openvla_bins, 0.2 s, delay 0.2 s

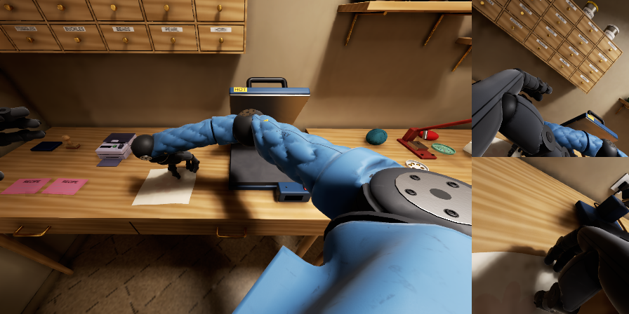R -210 58 665, 0 76 65, 57 -53 63, 41, tips 17 18 123, 26 75 124, 6 75 125, -15 75 121. L -322 -19 232, 90 -15 41, 38 73 -57, 96, tips 17 13 122, 29 -106 124, 6 -107 125, -18 -107 121. Camera 503, 0 -76 -65

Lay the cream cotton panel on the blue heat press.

128 130 130 128 128 128 108 128 128 128 128 128 128 128 128 128 128 128 128 128 128 128 128 128 128 255 128 128 128 128 128 128 128 128 128 128 128 128
